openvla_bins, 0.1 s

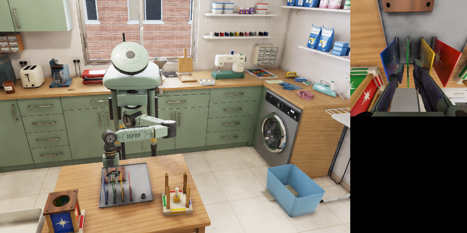R -344 350 1382, 3 98 21, 98 -7 18, 22. Base. Camera 1803, 2 -90 -43

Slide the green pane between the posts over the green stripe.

128 129 128 128 128 128 47 128 128 128
